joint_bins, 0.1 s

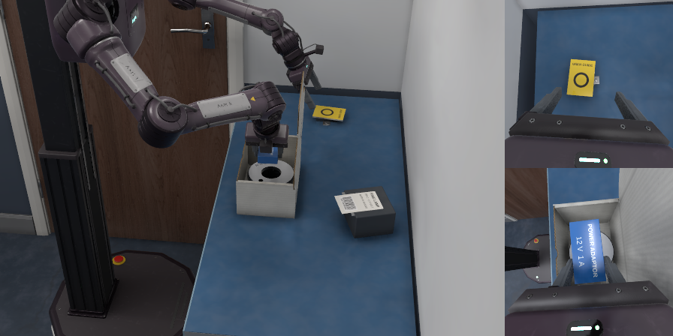R joints 50 33 -68 82 -65 -11 34, 483 -51 154, 0 44 -90, 100 0 0, 54. L joints 21 42 -29 70 -39 -33 57, 591 367 93, 47 0 -88, -11 -99 -6, 102. Torso joints 910. Base. Camera 641 -1725 1351, -10 80 -60, 99 12 0

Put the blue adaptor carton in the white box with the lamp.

128 128 128 129 128 128 128 102 136 124 128 111 125 135 121 237 128 128 128 128
